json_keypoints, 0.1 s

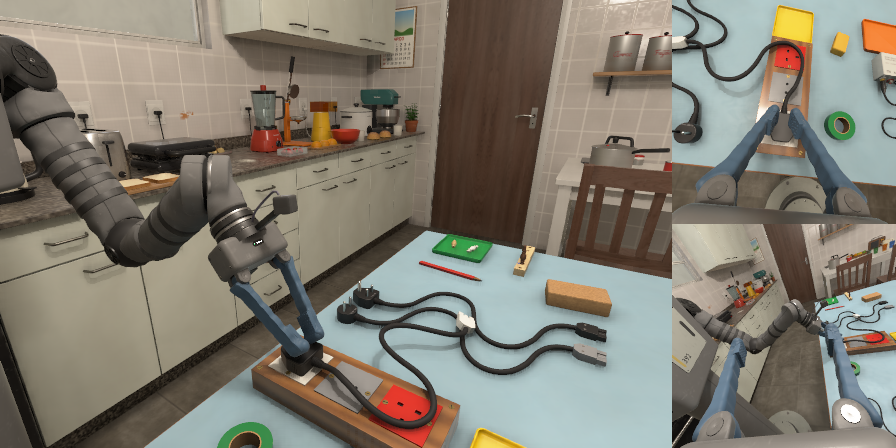R 361 -244 350, 28 95 -14, 93 -30 -19, 124. L 616 -24 74, 57 -33 -75, -49 -87 0, 16. Camera 696 -437 380, -8 94 -33, 100 9 -1
{"right": {"points": [327.3, -357.9, 366.8, 294.0, -222.0, 364.3, 428.2, -265.9, 336.3]}, "left": {"points": [547.0, 15.0, 163.7, 607.1, -39.7, 73.7, 624.7, -8.6, 73.6]}}

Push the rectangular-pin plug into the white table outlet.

{"right": {"points": [327.5, -357.8, 366.8, 294.2, -221.9, 364.3, 428.5, -265.7, 336.3]}, "left": {"points": [547.2, 14.8, 166.1, 597.7, -57.4, 76.2, 635.0, 8.5, 76.1]}}
